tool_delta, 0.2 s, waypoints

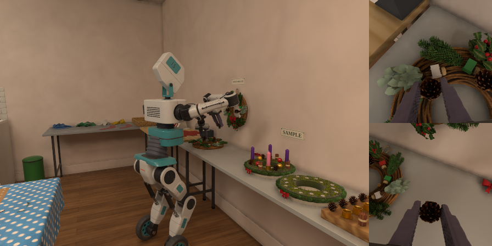R 284 289 1883, 40 87 30, 60 0 -80, 38. L 188 467 2234, 19 86 47, 92 0 -38, 37. Base. Camera 535, 0 14 99, 100 2 0

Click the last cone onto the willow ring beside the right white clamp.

R500500500500500500462 L497500505500500500490 B500500500
